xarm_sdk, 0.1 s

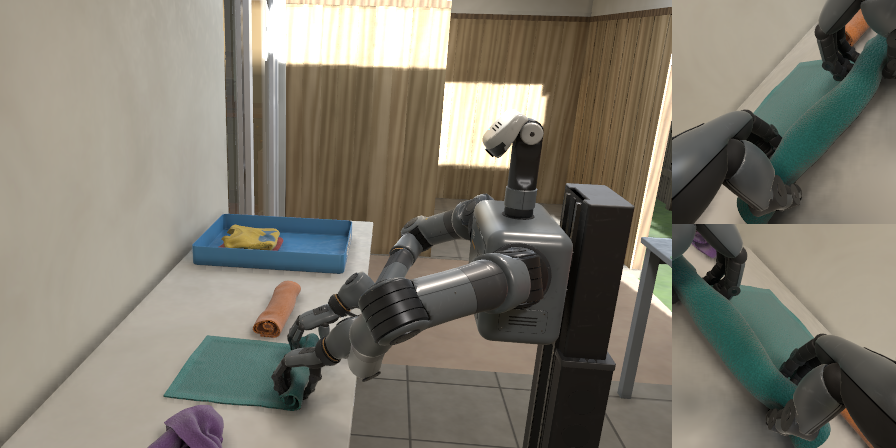R 525 -85 822, 19 0 -98, 95 25 18, 32, tips 16 21 124, 26 70 125, 6 69 125, -14 68 121. L 523 87 821, 18 1 -98, -94 28 -17, 32, tips 17 -22 123, 26 -70 125, 6 -70 125, -14 -68 121. Base. Camera 321 1264 1605, 10 -95 -30, -99 -11 3
right.set_servo_cartesian([525.3, -84.8, 821.6, 169.7, 2.9, 104.4])
right.set_gripper_position(281)
right.move_thumb(16.3, 21.0, 123.6)
right.move_index(25.6, 69.7, 124.7)
right.move_middle(5.6, 68.8, 124.9)
right.move_ring(-14.5, 68.2, 121.1)
left.set_servo_cartesian([523.1, 86.7, 821.2, -170.0, 3.4, -106.2])
left.set_gripper_position(279)
left.move_thumb(16.5, -21.9, 123.5)
left.move_index(25.6, -70.0, 124.9)
left.move_middle(5.6, -69.9, 124.8)
left.move_ring(-14.5, -68.3, 121.2)
base.move(0.0, 0.0, 0.0)

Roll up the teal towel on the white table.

right.set_servo_cartesian([524.4, -84.6, 821.3, 168.6, 3.2, 104.4])
right.set_gripper_position(221)
right.move_thumb(17.2, 26.0, 123.6)
right.move_index(25.8, 67.4, 124.7)
right.move_middle(5.6, 66.5, 124.8)
right.move_ring(-14.9, 67.5, 121.1)
left.set_servo_cartesian([522.4, 86.6, 821.1, -168.8, 3.1, -106.1])
left.set_gripper_position(220)
left.move_thumb(16.5, -25.9, 123.5)
left.move_index(25.8, -66.5, 124.8)
left.move_middle(5.6, -66.5, 124.8)
left.move_ring(-14.9, -67.7, 121.2)
base.move(0.1, 0.0, 0.0)
